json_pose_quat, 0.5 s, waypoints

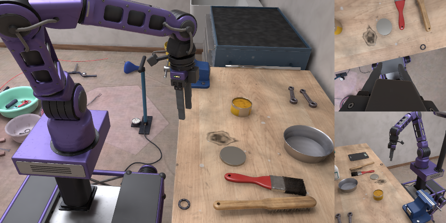R 382 -12 173, 10 -4 -99, -31 -95 1, 46. Camera 382 -663 649, -6 80 -60, 100 8 0
{"arm": {"position": [0.382, -0.012, 0.173], "rotation": [0.015, 0.986, -0.156, 0.051], "gripper": 0.046}}

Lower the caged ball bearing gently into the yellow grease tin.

{"arm": {"position": [0.390, -0.176, 0.127], "rotation": [0.024, 0.969, -0.233, 0.078]}}
